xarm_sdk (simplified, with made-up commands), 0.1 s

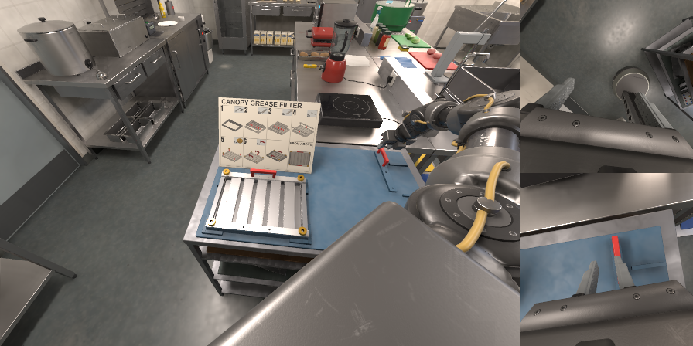R 366 -894 107, 38 -30 -88, -61 -79 1, 30. L 418 475 326, 0 0 -100, 0 -100 0, 110. Base. Head -35 48. Camera 115 -46 700, 55 -38 -74, -57 -82 0
right.set_servo_cartesian([366.4, -893.6, 107.1, 179.6, -28.7, -37.5])
right.set_gripper_position(230)
left.set_servo_cartesian([417.6, 474.8, 325.7, 180.0, -0.1, -0.2])
left.set_gripper_position(850)
base.move(0.0, 0.0, 0.0)
head.move(-35.0, 48.0)

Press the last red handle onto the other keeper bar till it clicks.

right.set_servo_cartesian([360.5, -912.3, 100.7, 179.7, -30.2, -41.0])
left.set_servo_cartesian([417.7, 475.2, 325.5, 180.0, -0.1, -0.2])
